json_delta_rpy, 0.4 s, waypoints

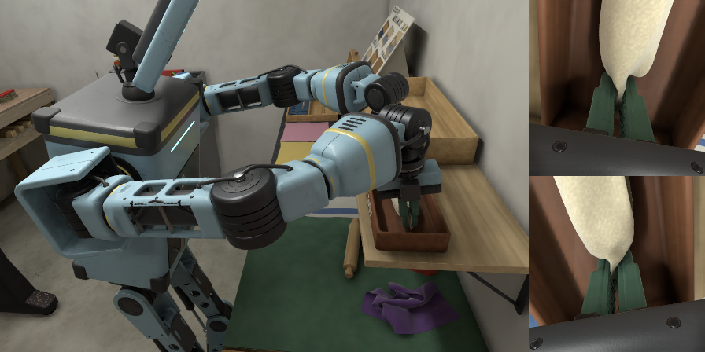R 613 -145 363, 17 0 -99, 99 -2 17, 5. L 614 35 364, 18 0 -98, -98 4 -18, 7. Base. Camera 437 -743 833, -16 84 -52, 99 13 -8

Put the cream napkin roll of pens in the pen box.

{"right": {"position": {"x": 0.3, "y": 0.1, "z": -1.6}, "grip": 0.29}, "left": {"position": {"x": 0.8, "y": 0.5, "z": -0.8}, "grip": 0.29}, "base": {"forward": 0.0, "left": -0.1, "turn_left": 0.0}}
